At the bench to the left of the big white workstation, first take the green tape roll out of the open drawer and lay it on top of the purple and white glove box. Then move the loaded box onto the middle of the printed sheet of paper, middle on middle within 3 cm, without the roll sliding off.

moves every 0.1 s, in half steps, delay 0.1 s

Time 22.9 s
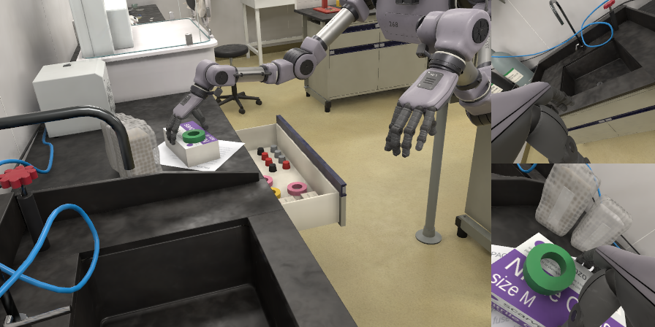C527 R441649600500600500411500453096t515487622i527611621m505610624r484610620l460602603e538606638 L574601455500600500584500555096t515512623i526395624m505394625r484394622l460398603e638607508

R500504500t498513503i500486505m500491502r501494502l498499500
R500504500501500502500t499500500i500500501m500500501r500500501
Rt500501500i500501500m500501500r500501500l500501500
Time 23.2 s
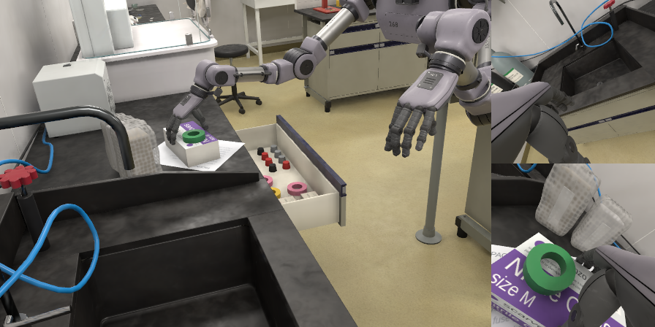C527 R441649600500600500411500454096t515485622i527612621m505610624r483610620l460602603e538606638 L574601455500600500584500555096t515512623i526395624m505394625r484394622l460398603e638607508

Rt500502501i500499500m500501499r500501499l500502499
Rt500502501i500498500l500502499
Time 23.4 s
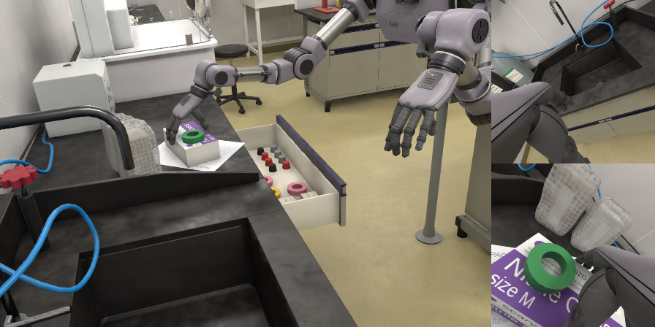C527 R441649600500600500411500454096t516483621i527615620m505612624r483612620l460603603e538606638 L574601455500600500584500555096t515512623i526395624m505394625r484394622l460398603e638607508

Rt500502501i500499500m500501499r500501499l500501499
Rt500501500i500503497m500505496r500504497
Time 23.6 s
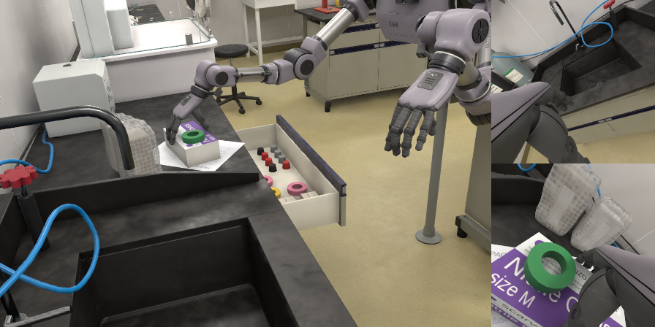C527 R441649600500600500411500454096t515481620i527614620m505612623r483612619l460602603e538606638 L574601455500600500584500555096t515512623i526395624m505394625r484394622l460398603e638607508

Rt500497497i501508493m500507494r499507495l498508495
Rt500491494i501512489m500509493r499509493l497515488
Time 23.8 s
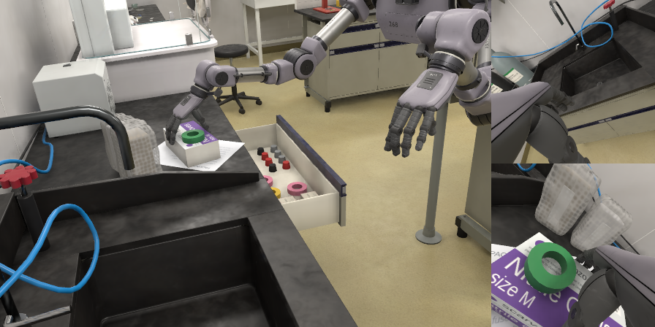C527 R441649600500600500411500454096t515481620i527616618m505615621r483615617l460602603e538606638 L574601455500600500584500555096t515512623i526395624m505394625r484394622l460398603e638607508

Rt500491496i501510492m500507495r499507494l497513490
R500498500t500495498i500504497m500503497r500504497l499506495
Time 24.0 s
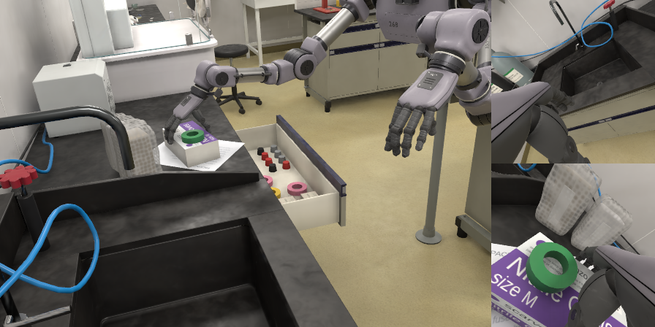C527 R441649600500600500411500454096t515477617i528624611m505621616r482620613l458611597e538606638 L574601455500600500584500555096t515512623i526395624m505394625r484394622l460398603e638607508

Rt500498499i500499502m500499500r500501500l499503497
Ri500497503m500498501r500498501l500500499
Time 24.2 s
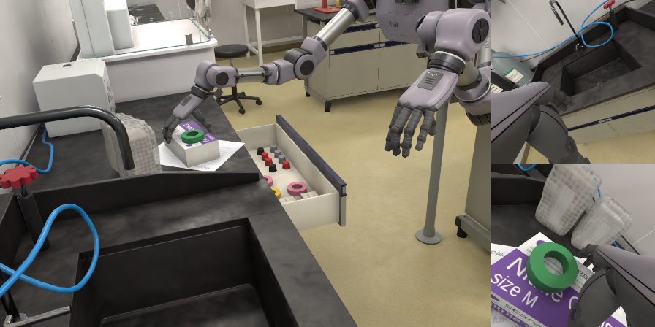C527 R441649600500600500411500453096t515473616i528627609m505623615r482623611l457615594e538606638 L574601455500600500584500555096t515512623i526395624m505394625r484394622l460398603e638607508

Ri500497503m500498502r500497502l500499500
Ri500497502l500499501
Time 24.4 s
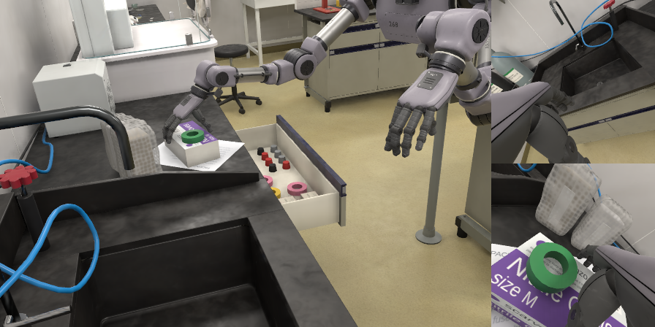C527 R441649600500600500411500453096t515473616i528625611m505621616r482621612l457615593e538606638 L574601455500600500584500555096t515512623i526395624m505394625r484394622l460398603e638607508

Ri500497502m500499501
Ri500497502
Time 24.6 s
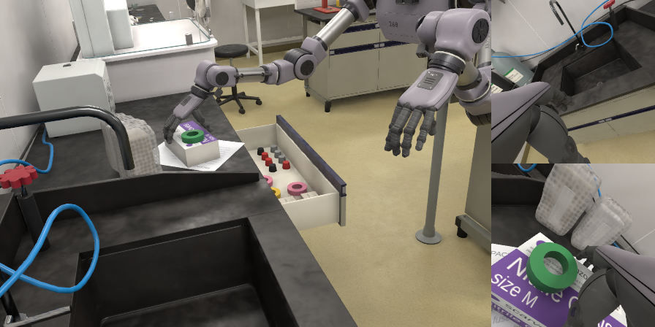C527 R441649600500600500411500453096t515473616i528622613m505620617r482620613l457614594e538606638 L574601455500600500584500555096t515512623i526395624m505394625r484394622l460398603e638607508

Ri500497502
Ri500498502
hold
Ri500499501
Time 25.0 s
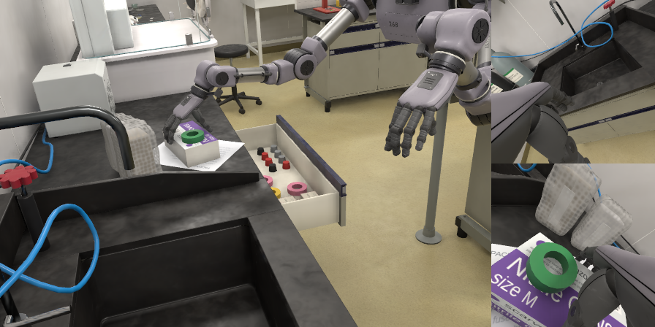C527 R441649600500600500411500453096t515473616i527619616m505620617r482620613l458614594e538606638 L574601455500600500584500555096t515512623i526395624m505394625r484394622l460398603e638607508

hold
R500492500t500497497i500503497m500503497r500503498l499503497
R500476500
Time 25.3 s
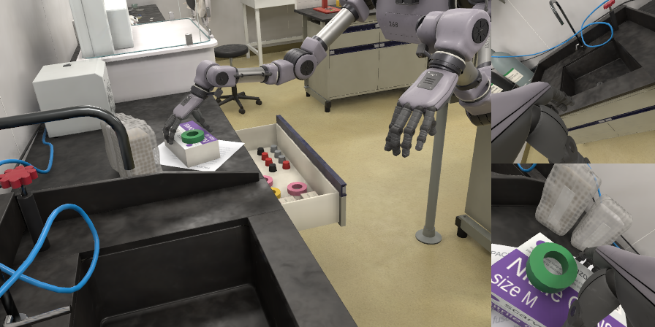C527 R441649600500600500411500453096t515472615i528620615m505621616r482621613l457615593e538606638 L574601455500600500584500555096t515512623i526395624m505394625r484394622l460398603e638607508

R500454500i500503498
R500436500t500499500r500501499
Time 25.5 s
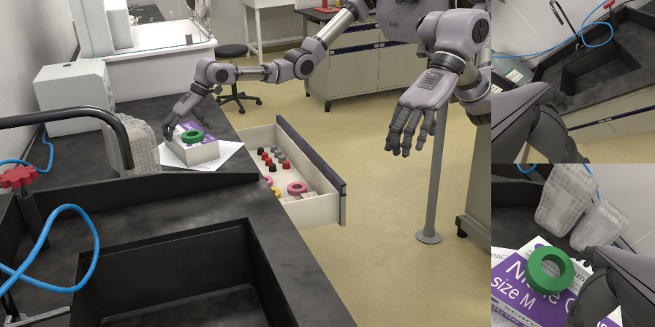C527 R441644600500600500411500453096t515470613i528622613m505623614r482623611l457617591e538606638 L574601455500600500584500555096t515512623i526395624m505394625r484394622l460398603e638607508

R512428504
R531424511
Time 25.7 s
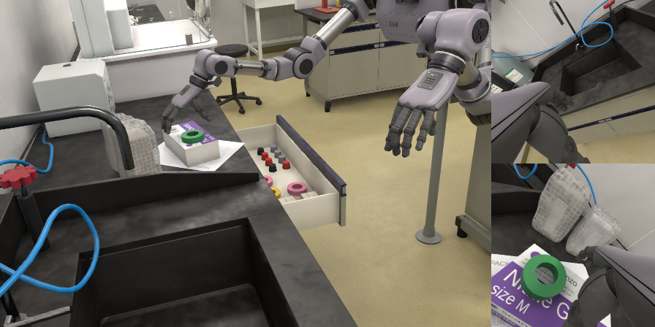C527 R442636600499600500411499454096t515470614i528623613m505623614r482623611l457617591e538606638 L574601455500600500584500555096t515512623i526395624m505394625r484394622l460398603e638607508

R550436517
R559452521
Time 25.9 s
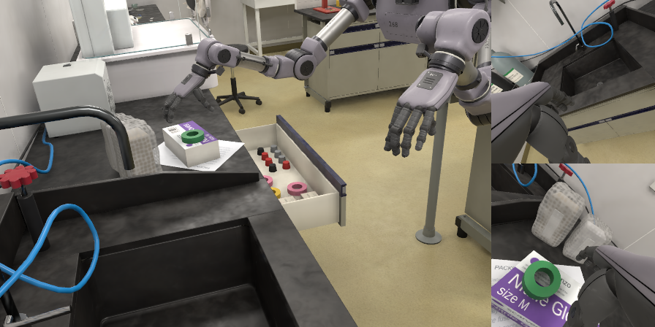C527 R447628602499600500411499454096t515470613i528623613m505623614r482623611l457617591e540609639 L574601455500600500584500555096t515512623i526395624m505394625r484394622l460398603e638607508

R555468518
R548474514
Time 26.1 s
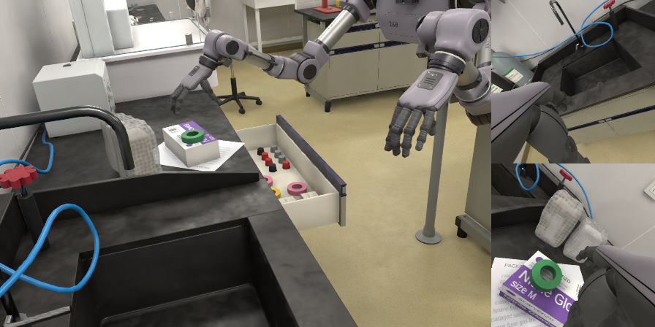C527 R453624604499600500411499454096t515470613i528623613m505623614r482623611l457617591e542612641 L574601455500600500584500555096t515512623i526395624m505394625r484394622l460398603e638607508

R533482509
R515492504
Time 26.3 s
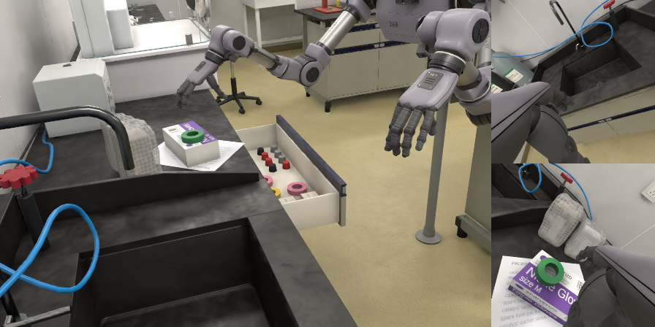C527 R457622605499600500411499454096t515470613i528623613m505623614r482623611l457617591e544614642 L574601455500600500584500555096t515512623i526395624m505394625r484394622l460398603e638607508

hold
hold
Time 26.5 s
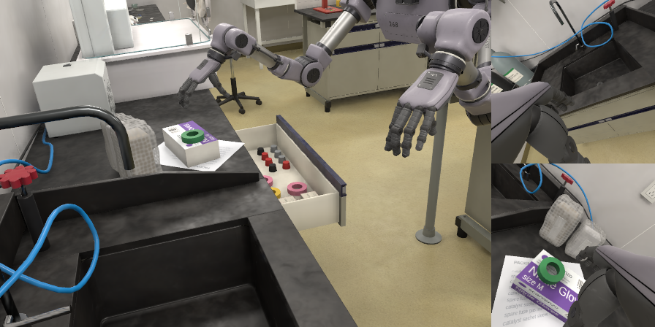C527 R458622605499600500411500454096t515470613i528623613m505623614r482623611l457617591e544614642 L574601455500600500584500555096t515512623i526395624m505394625r484394622l460398603e638607508

R500500500
hold
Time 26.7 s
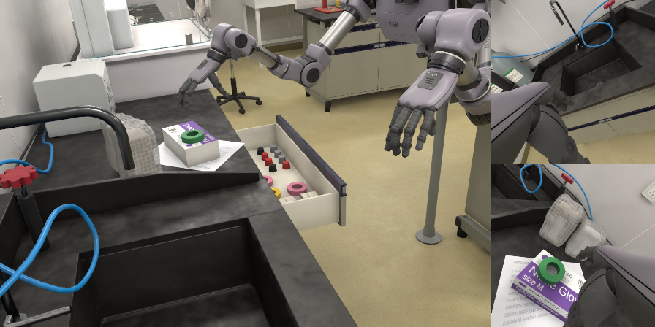C527 R458622605500600500411500453096t515470613i528623613m505623614r482623611l457617591e544614642 L574601455500600500584500555096t515512623i526395624m505394625r484394622l460398603e638607508

hold
R502500499
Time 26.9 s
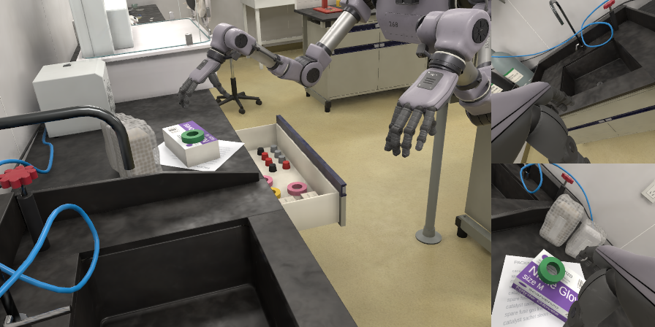C527 R458622605500600500411500453096t515470613i528623613m505623614r482623611l457617591e544614642 L574601455500600500584500555096t515512623i526395624m505394625r484394622l460398603e638607508

hold
hold
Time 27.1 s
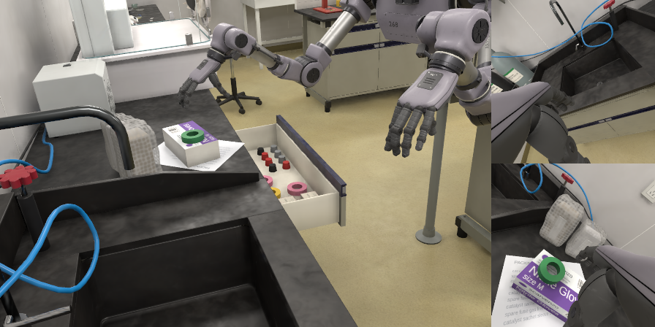C527 R458622605500600500411500454096t515470613i528623613m505623614r482623611l457617591e544614642 L574601455500600500584500555096t515512623i526395624m505394625r484394622l460398603e638607508

hold
hold
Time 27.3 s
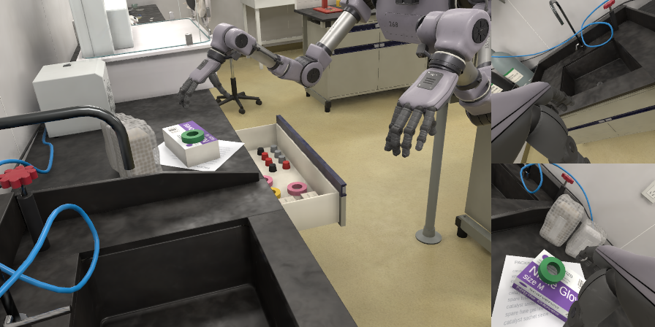C527 R458622605500600500411500454096t515470613i528623613m505623614r482623611l457617591e544614642 L574601455500600500584500555096t515512623i526395624m505394625r484394622l460398603e638607508

done
